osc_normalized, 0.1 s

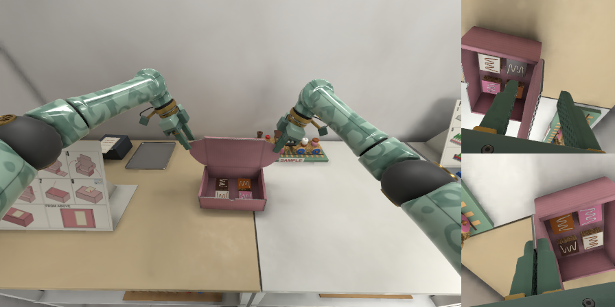R 635 -137 962, 2 33 -94, -100 7 1, 2. L 635 178 980, 0 -35 -93, 100 1 0, 45. Base. Head 3 41. Camera 165 4 1345, 75 4 -66, 5 -100 0

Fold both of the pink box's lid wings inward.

[0.000, 0.000, 0.000, 0.000, 0.000, 0.000, 1.00, 0.002, -0.011, -0.038, 0.001, -0.010, -0.001, 0.92, 0.000, 0.000, 0.000, 0.000, 0.000]
